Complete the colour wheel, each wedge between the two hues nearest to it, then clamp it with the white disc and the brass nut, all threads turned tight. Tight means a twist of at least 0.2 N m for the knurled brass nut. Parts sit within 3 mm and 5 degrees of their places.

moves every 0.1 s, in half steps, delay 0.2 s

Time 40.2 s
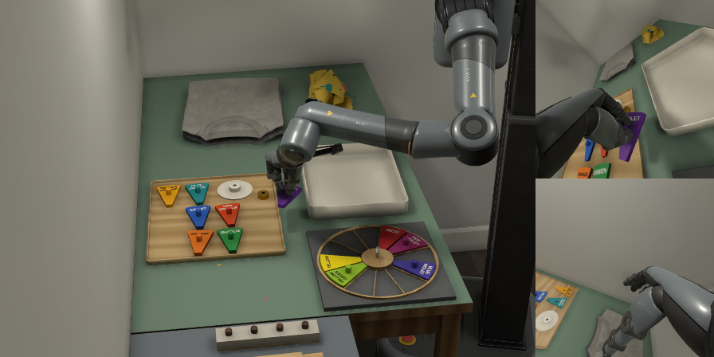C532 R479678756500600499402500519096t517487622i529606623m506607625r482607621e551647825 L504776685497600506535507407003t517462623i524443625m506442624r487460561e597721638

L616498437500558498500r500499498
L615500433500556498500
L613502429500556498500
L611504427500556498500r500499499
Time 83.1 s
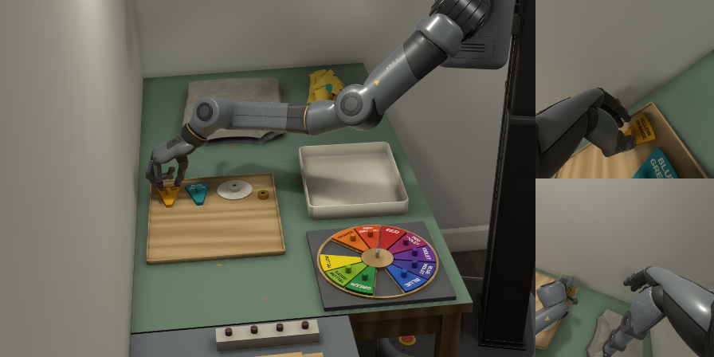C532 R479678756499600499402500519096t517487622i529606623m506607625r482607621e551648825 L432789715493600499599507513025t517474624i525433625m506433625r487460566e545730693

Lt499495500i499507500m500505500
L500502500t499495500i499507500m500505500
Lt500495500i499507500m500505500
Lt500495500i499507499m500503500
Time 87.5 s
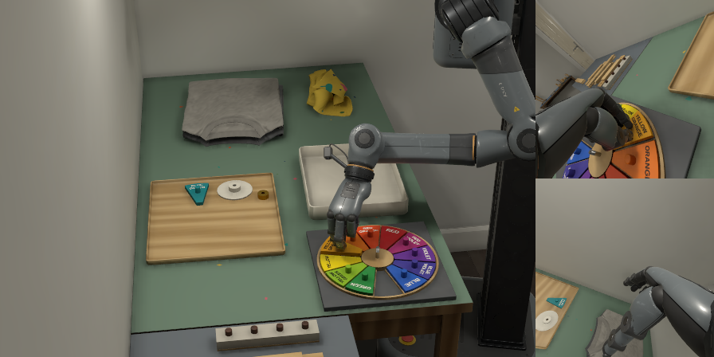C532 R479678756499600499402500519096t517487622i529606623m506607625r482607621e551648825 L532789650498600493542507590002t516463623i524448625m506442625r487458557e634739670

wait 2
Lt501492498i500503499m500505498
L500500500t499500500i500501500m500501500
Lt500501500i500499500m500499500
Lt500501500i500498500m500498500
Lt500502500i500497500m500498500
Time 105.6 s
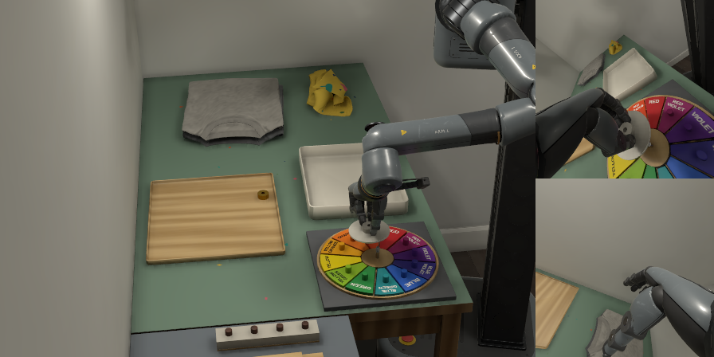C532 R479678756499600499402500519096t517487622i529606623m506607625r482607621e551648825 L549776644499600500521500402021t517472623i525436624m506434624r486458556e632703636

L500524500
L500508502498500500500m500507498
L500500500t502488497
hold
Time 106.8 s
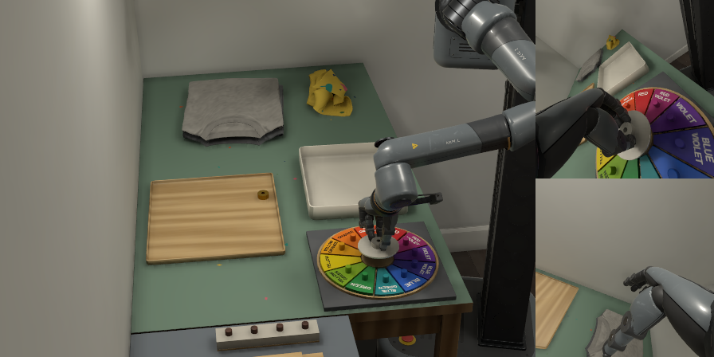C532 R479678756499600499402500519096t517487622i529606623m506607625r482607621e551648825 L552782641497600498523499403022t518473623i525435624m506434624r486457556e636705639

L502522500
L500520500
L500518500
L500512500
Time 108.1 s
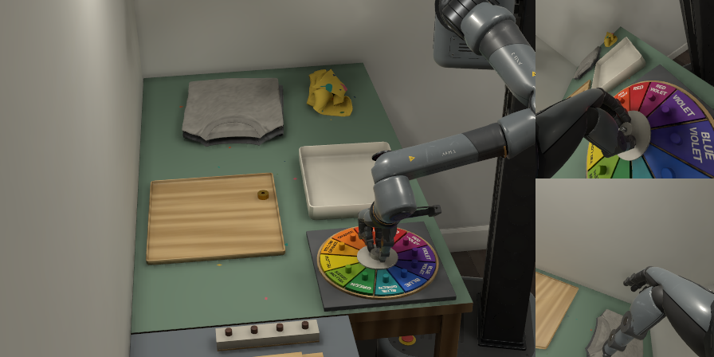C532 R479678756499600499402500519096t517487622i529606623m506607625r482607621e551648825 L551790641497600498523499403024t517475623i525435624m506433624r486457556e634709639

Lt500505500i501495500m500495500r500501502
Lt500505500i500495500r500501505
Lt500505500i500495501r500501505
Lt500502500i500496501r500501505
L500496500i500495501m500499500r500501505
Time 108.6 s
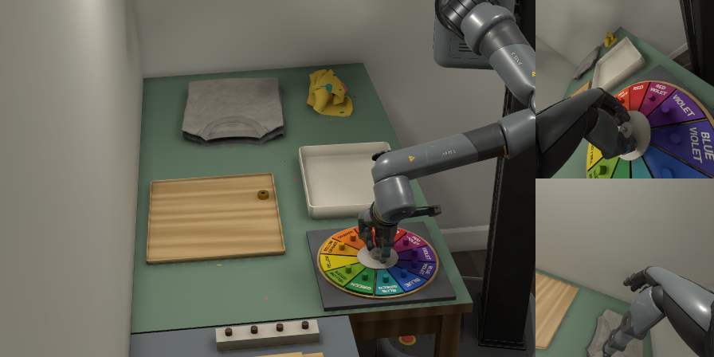C532 R479678756499600499402500519096t517487622i529606623m506607625r482607621e551648825 L552790641497600498523499403031t517478623i526431624m506429625r486457558e634709639

L500476502i500495500m500499500r500501504
L493456505500498500500i500498500r500501503e505478493
L468448518502494500500i500501500
L435452535502490498500
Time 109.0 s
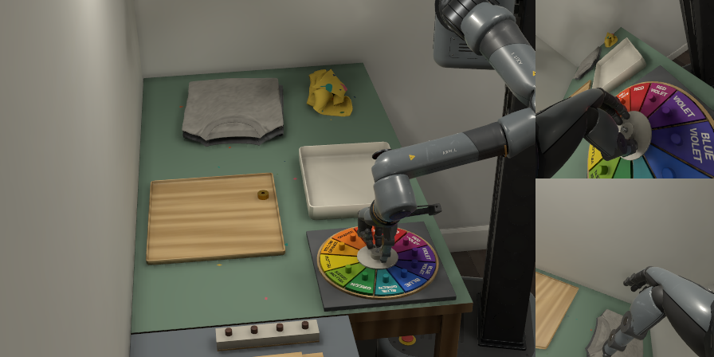C532 R479678756499600499402500519096t517487622i529606623m506607625r482607621e551648825 L552789641497600499523499403038t517481623i526426625m506427625r487459564e634708639

L411462552500488498500
L400474565500484498500i500501500
L396480574502482498500e425512483
L402486579502482498500
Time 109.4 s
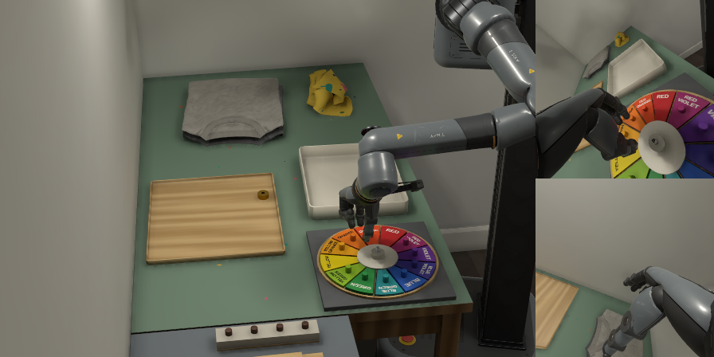C532 R479678756499600499402499519096t517487622i529606623m506607625r482607621e551648825 L540778648498600499529500404038t517481623i526426625m506426625r487460566e629707636

L407492586500484498500
L411498590500482500500
L414500597500482500500
L422502599502482502500
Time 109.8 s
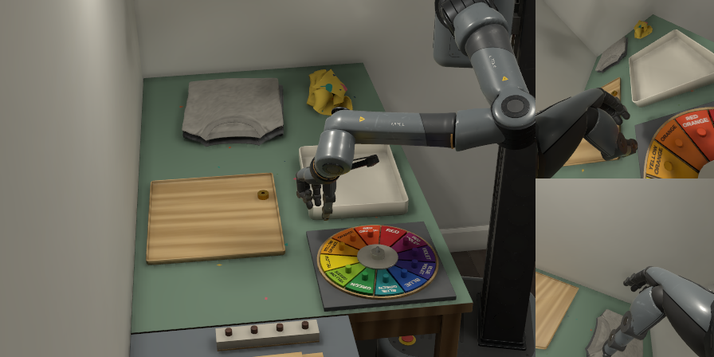C532 R479678756499600499402500519096t517487622i529606623m506607625r482607621e551647826 L521775662500600500540500408038t517481623i526426625m506426625r487460566e612709633

L427504606502480502500
L435508609500480502500
L442514614500480502500
L450522613502482502500
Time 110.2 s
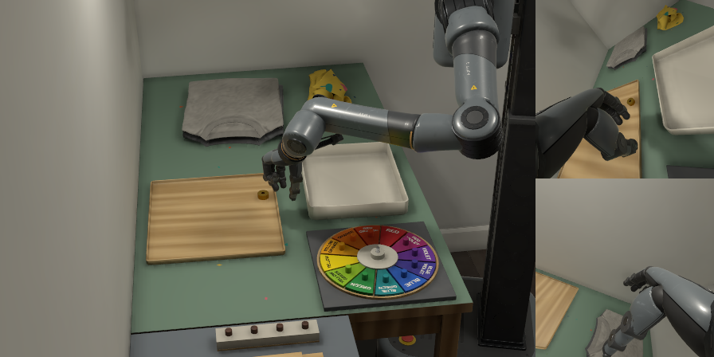C532 R479678756499600499402500519096t517487622i529606623m506607625r482607621e551647825 L501775685501600500554499416038t517481623i526426625m506426625r487460566e595716635

L464536596502486502500
L477548572500488502500
L492548537
L498542514
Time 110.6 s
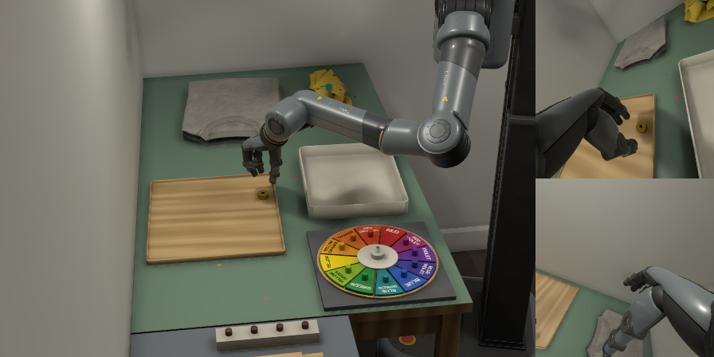C532 R479678756499600499402500519096t517487622i529606623m506607625r482607621e551647825 L490780708501600500564500423038t517481623i526426625m506426625r487460566e582726645

L502526502
hold
hold
hold
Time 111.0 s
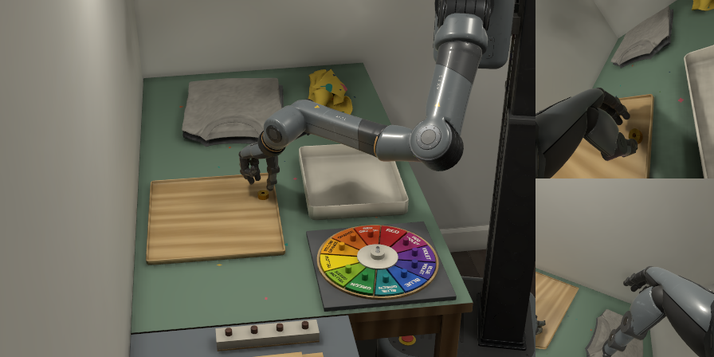C532 R479678756499600499402500519096t517487622i529606623m506607625r482607621e551647825 L489788713500600500566500425038t517481623i526426625m506426625r487460566e581731650

L502508496
L505518495
L502526496
L500526500t500498500i500503500m500503500
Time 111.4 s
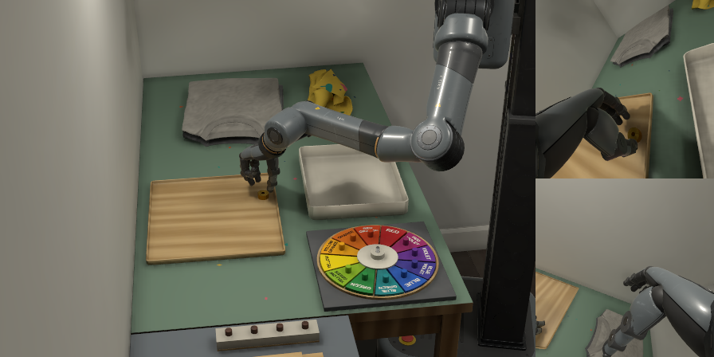C532 R479678756499600499402500519096t517487622i529606623m506607625r482607621e551647825 L489789712500600500566500425038t517481623i526426625m506426625r487460566e581731650

L500520500t500495500i499505500m500505500
L500514500i499505500m500505500
Lt500496500i499506500m500505500
Lt500496500i499506500m500505500
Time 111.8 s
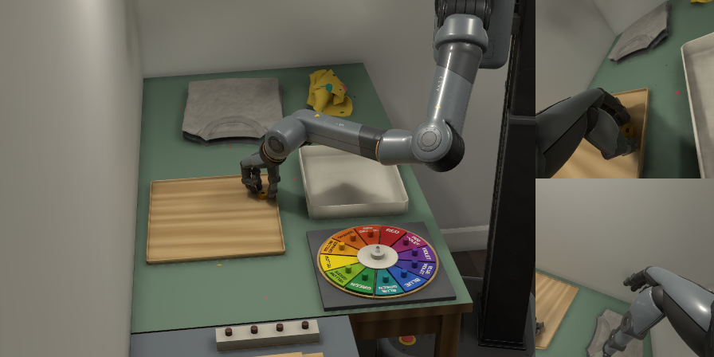C532 R479678756499600499402500519096t517487622i529606623m506607625r482607621e551647825 L489794712500600500566500425031t517478623i526430625m506430625r487460566e581732651

Li499506500m500505500
Lt500496500i499506500m500505500
Lt500501500i500501500m500505500
Lt500496499i500503499m500502499
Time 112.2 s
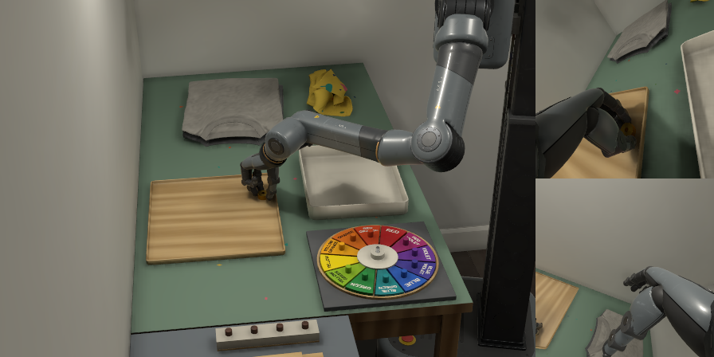C532 R479678756499600499402500519096t517487622i529606623m506607625r482607621e551647825 L489795712500600500566500425022t517475624i525436625m506436625r487460566e581733652

Lt501488497i500506498m500504498r500500498
Lt501484496i499508497m500504497r500500497
L502496500m500505498
L502476500t502485497i499508498m500506498r500500497
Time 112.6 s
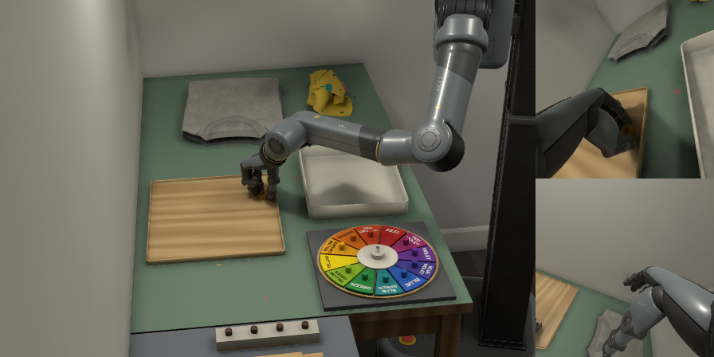C532 R479678756499600499402500519096t517487622i529606623m506607625r482607621e551647825 L489795712500600500566500425020t517474623i525437625m506437625r487460565e581733652

L498452498500498500500r500500497
L488436480500486500500
L481434457500474500500r500500497
L474444432500458500500t502484496i499510497m500508497e522498488
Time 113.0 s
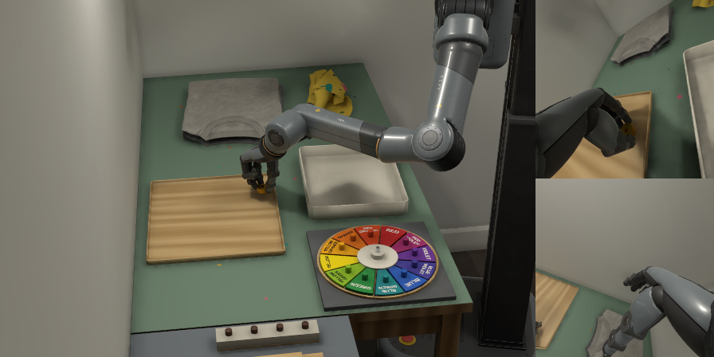C532 R479678756499600499402500519096t517487622i529606623m506607625r482607621e551647825 L489790712500600500567500425020t517473623i525437625m506437625r487460562e582731650

L476460417500448500500t502482495i499511497r500499497
L483474409500444500500t502480494i499512496m500509496
L491480404500444500500r500499498
L503486404500444500500r500499499
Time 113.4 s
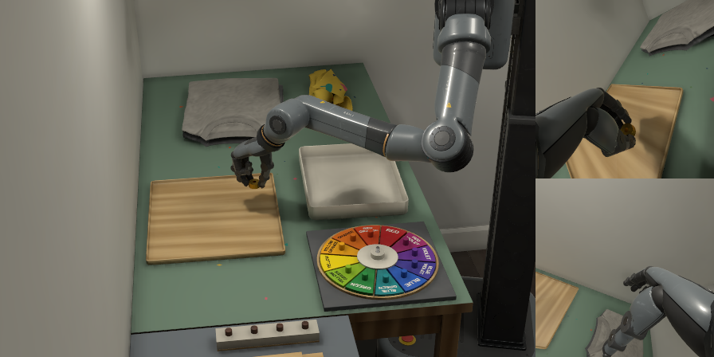C532 R479678756500600499402500519096t517487622i529606623m506607625r482607621e551648825 L484777696500600500587500451019t517473624i525437625m506437625r487459558e586730647

L515490405500444500500t503480494r500499499
L527496409498444500500
L537498410498444500500
L551500413498442500500
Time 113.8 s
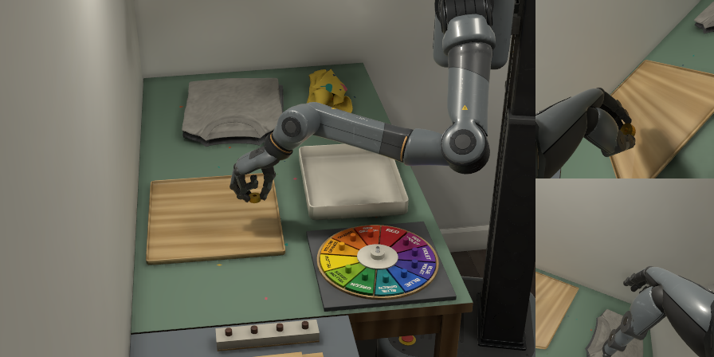C532 R479678756500600499402500519096t517487622i529606623m506607625r482607621e551648825 L485775678500600501599500486019t516473624i525438625m506437624r487458557e595732647

L560500417498442500500
L572500424498444500500
L581500431500444500500
L592502438500444500500
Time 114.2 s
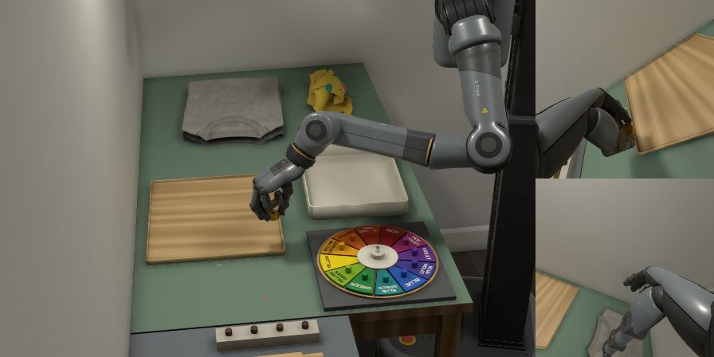C532 R479678756500600499402500519096t517487622i529606623m506607625r482607621e551648825 L497774657500600500594500533019t516473624i525437625m506437624r486458557e608735650

L601504448498444498500
L610504457498444498500
L615504467500444498500e580496552
L623506478500444498500e582490558
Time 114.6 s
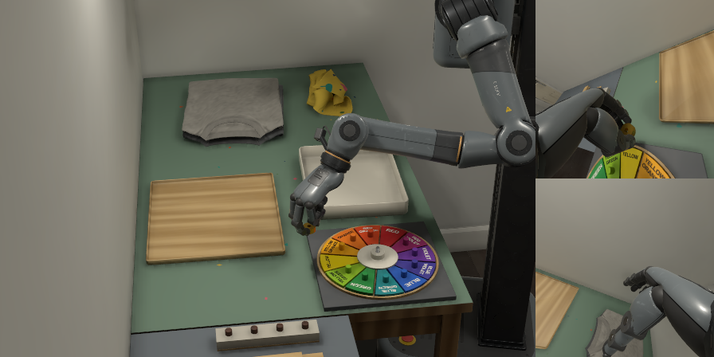C532 R479678756500600499402500519096t517487622i529606623m506607625r482607621e551648825 L514774645499600500576500565019t516473624i525437625m506437624r486458557e624737658

L622508488500446498500e579488564
L607512499500454498500
L584518504500466498500
L546530505500482498500
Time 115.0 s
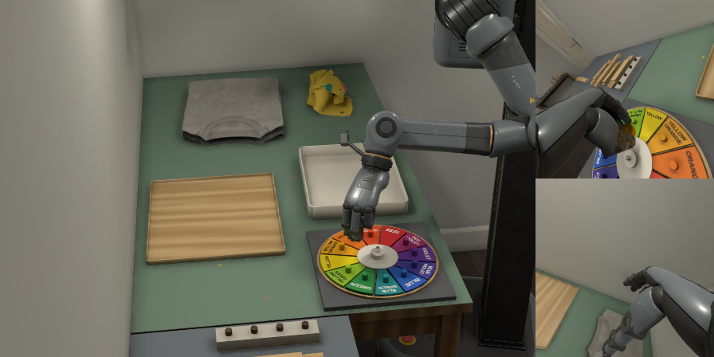C532 R479678756500600499402500519096t517487622i529606623m506607625r482607621e551648825 L539775640499600500544500590019t516473624i525438625m506437624r486458557e641735670

L516534504
L502524502
Lt504480494
hold
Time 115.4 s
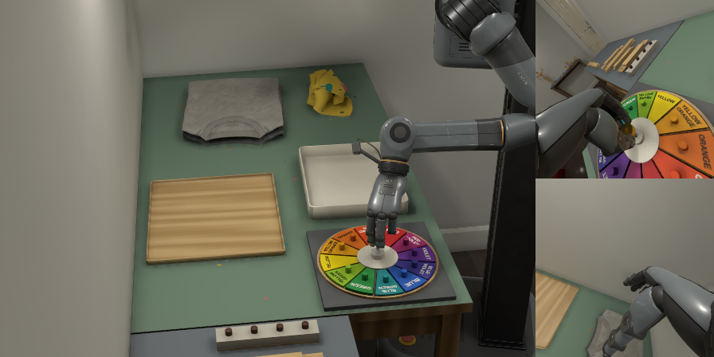C532 R479678756499600499402500519096t517487622i529606623m506607625r482607621e551647825 L551781640500600500529500596019t516473624i525438625m506437624r486458557e648733679

hold
hold
L500504500500500502500
L500508500
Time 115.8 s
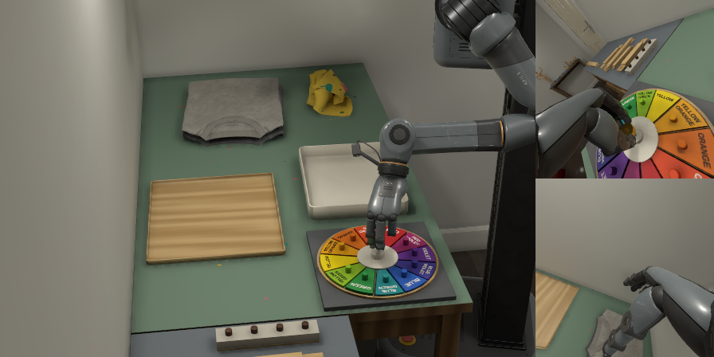C532 R479678756499600499402500519096t517487622i529606623m506607625r482607621e551647825 L551782641500600500529500596019t517473624i525437625m506438624r486458557e648734679

L502510500500500502500
L500510500
L500510500
L500510500
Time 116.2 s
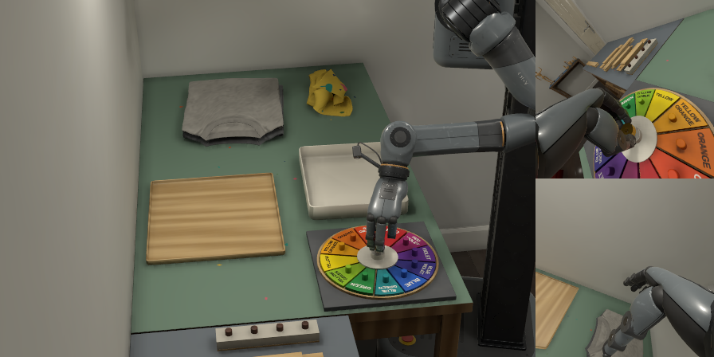C532 R479678756499600499402500519096t517487622i529606623m506607625r482607621e551647825 L551784640499600500529500596019t518473624i525437625m506438624r486458557e648733680

L500508500
hold
hold
L500500500t501490498i500506499m500504499
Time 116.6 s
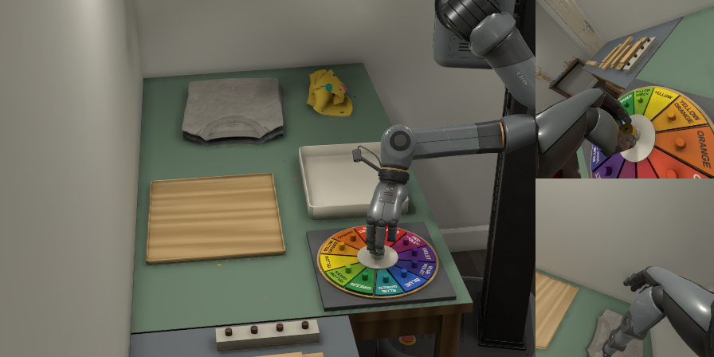C532 R479678756499600499402500519096t517487622i529606623m506607625r482607621e551647825 L551785640499600500529500596019t518473624i525437625m506438624r486458557e648734680

Lt500501500i500501500m500501500
Li500499500m500499500
Lt500501500i500499500m500498500
Lt500501500i500498500m500498500
Lt500502500i500497500m500497500
Lt500505500i501492499m500493500r500501504
Lt500504500i501494499r500501505
Lt500501500m500496500r500501505
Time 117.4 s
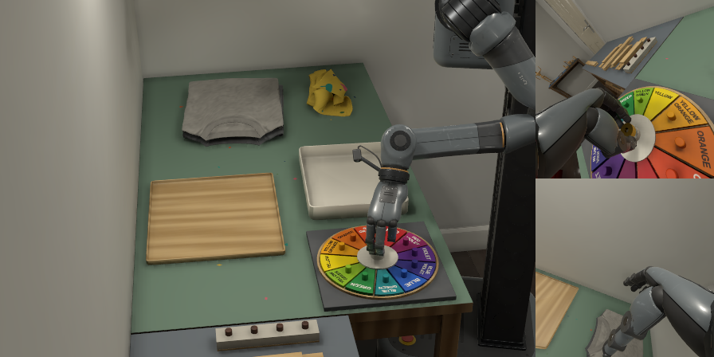C532 R479678756499600499402500519096t517487622i529606623m506607625r482607621e551647825 L551785640499600500529500596026t517477624i525434625m506434625r486458557e648734680

Lt500499500r500501505
L505500493r500501505
L515502480500500498500e507490489
L516502470e506488485
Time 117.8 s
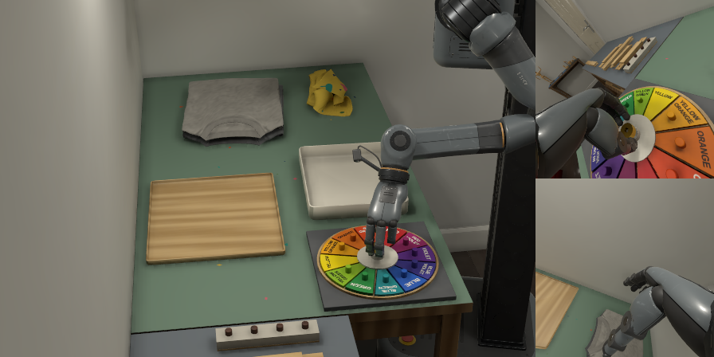C532 R479678756499600499402500519096t517487622i529606623m506607625r482607621e551647825 L551785640499600500529500596033t517479624i526428624m506429625r487459564e648734680

L508500465r500500501e500492484
L498500468t500495499
L487500470t500492499
L477500477t502491499
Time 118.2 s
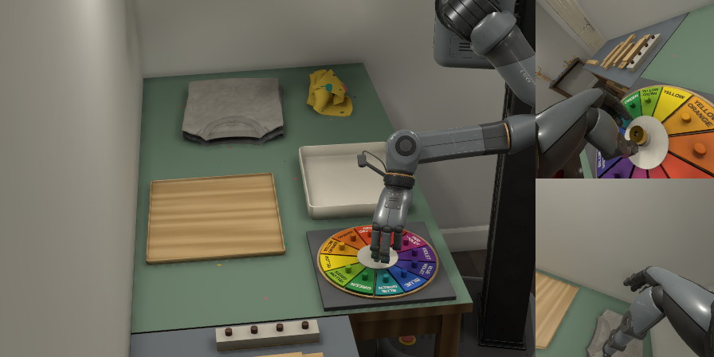C532 R479678756499600499402500519096t517487622i529606623m506607625r482607621e551648825 L553786635500600500529500596038t516484624i526428624m506429625r487460566e650732678

L469500488t504491499
L468500502t506493499
L468500516t506497500
L475500525t505501501
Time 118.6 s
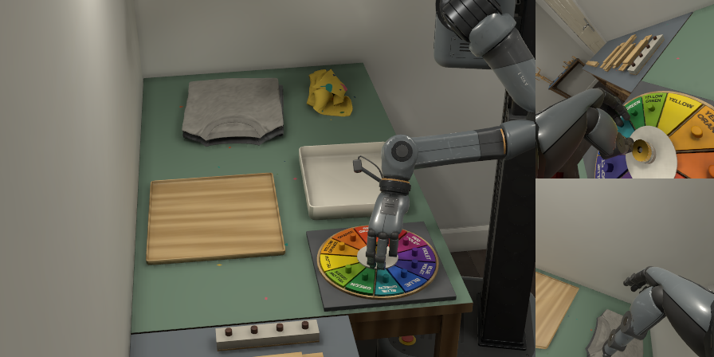C532 R479677756499600499402499519096t517487622i529606623m506607625r482607621e551648825 L551786630500600500529500596031t513476623i526428624m506429625r487460567e646733675

R500500504 L486500531t504505501
L501502528t502506501
R502498500 L513502526t500508502
L522500519t498508502
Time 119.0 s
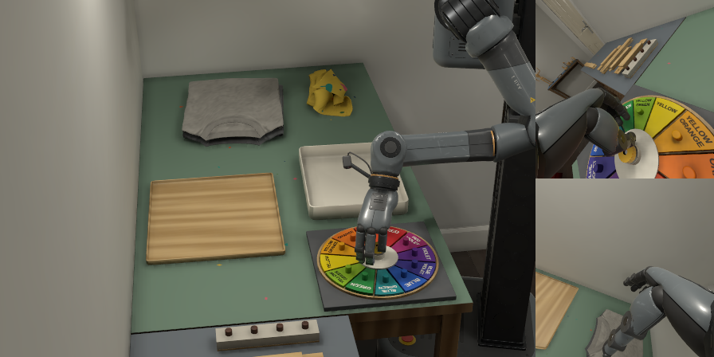C532 R479678756500600499402500519096t517487622i529606623m506607625r482607621e551648826 L545786635499600500529500596025t521470622i526428624m506429625r487460567e642736675

L529500511t496509501e523484507
R502500500 L530502500500500498500t494507501e526482503
L530502487t493504500e522482503
L523500479t494500500e516486500
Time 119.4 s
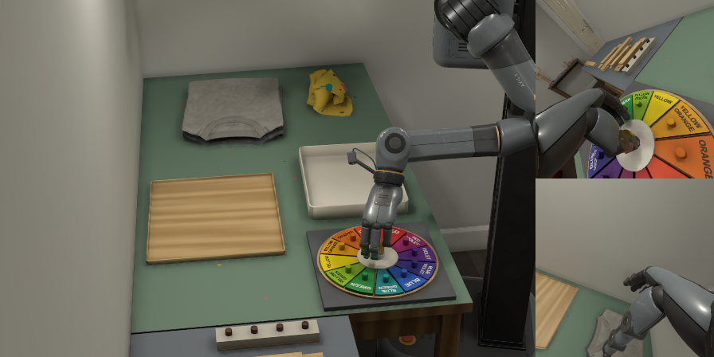C532 R479678756500600499402500520096t517487622i529606623m506607625r482607621e551648826 L549786639499600500529500596035t522480624i526428624m506429625r487460567e646735677

L513500471t495496499e509490493
L499500472t498494499e497498488
L489500475t500493499e488504484
L478500481t502494499
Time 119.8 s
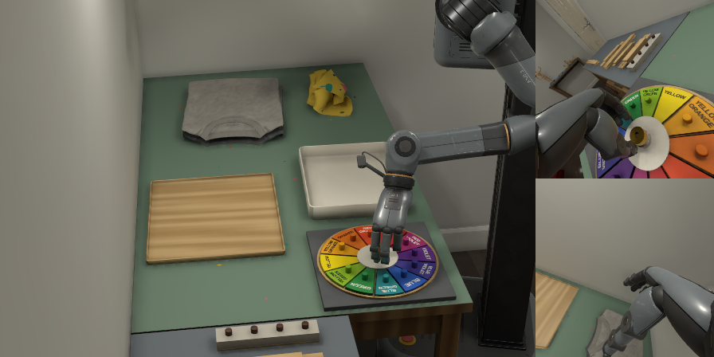C532 R479678756499600499402500519096t517487622i529606623m506607625r482607621e551648825 L553786635500600500529500596039t514484624i526428624m506429625r487460567e649732677

L471498489t504493499
L470500502t506494500
R498500502 L468500514t507496500
L475502525t507501501
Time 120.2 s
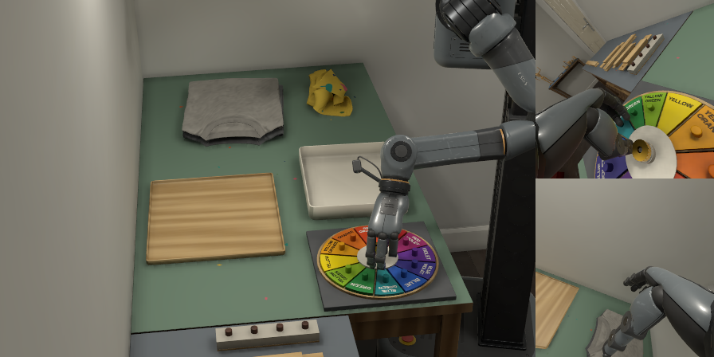C532 R479678756499600499402499519096t517487622i529606623m506607625r482607621e551648825 L550786630500600500529500596031t512476622i526428624m506429625r487460567e646733674

L486502533t506505501
L500502532t503507502
L513502528t501509502
R502500498 L524502521t498510502
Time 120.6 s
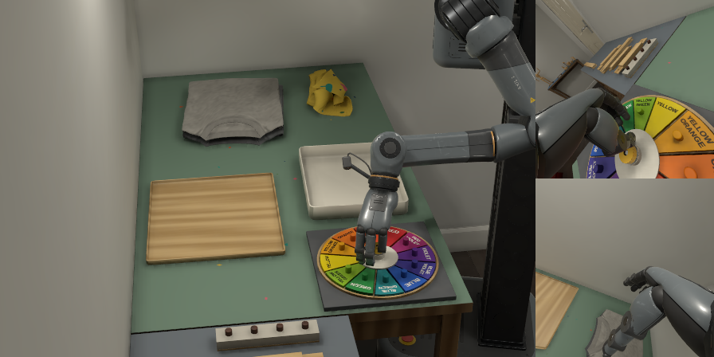C532 R479678756500600499402500519096t517487622i529606623m506607625r482607621e551648826 L545786634500600500529500596024t519470622i526428624m506429625r487460567e642736674

L529500511t497508501
L530500500t495507501e526480505
L529502489t494503500e524480499
L525502479t494499499
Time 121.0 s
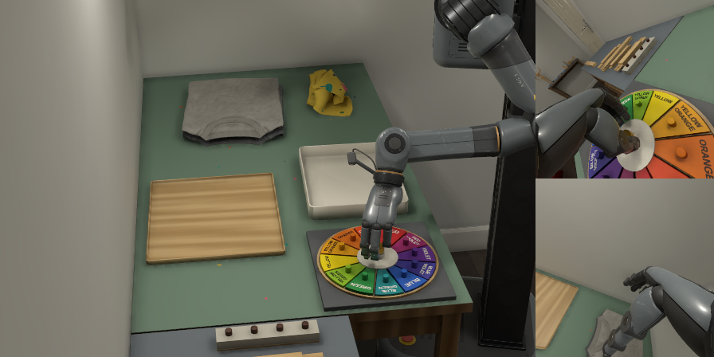C532 R479678756500600499402500520096t517487622i529606623m506607625r482607621e551648826 L549786639500600500529500596035t522481624i526428624m506429625r487460567e646735677

L513500471t495496499
L499500472t498494499
L487500476t500493499
L478500483t502493499
